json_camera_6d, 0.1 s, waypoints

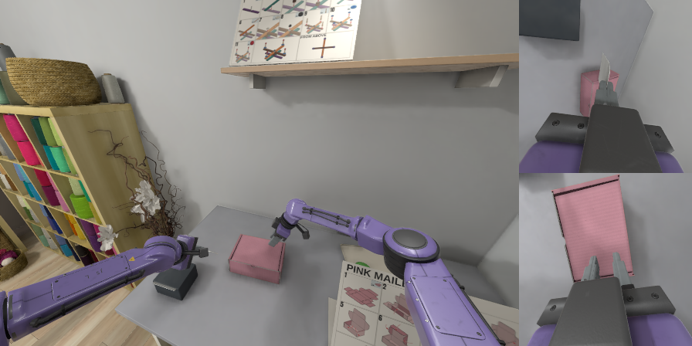R 60 297 765, -40 76 51, 27 -43 86, 28. L -226 287 648, 19 35 92, 19 -93 32, 0. Base. Camera 1539, 0 -90 -43
{"right": {"position": [0.060, 0.297, 0.765], "rotation": [-0.875, -0.483, 0.026, 0.266, -0.435, 0.861], "gripper": 0.028}, "left": {"position": [-0.226, 0.287, 0.648], "rotation": [-0.965, -0.110, 0.240, 0.186, -0.929, 0.320], "gripper": 0.000}, "base": [0.000, 0.000, 0.000]}

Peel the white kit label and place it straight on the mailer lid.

{"right": {"position": [0.061, 0.296, 0.765], "rotation": [-0.875, -0.484, 0.030, 0.271, -0.436, 0.858], "gripper": 0.028}, "left": {"position": [-0.147, 0.271, 0.684], "rotation": [-0.962, -0.119, 0.247, 0.196, -0.929, 0.315], "gripper": 0.000}, "base": [0.000, 0.000, 0.000]}
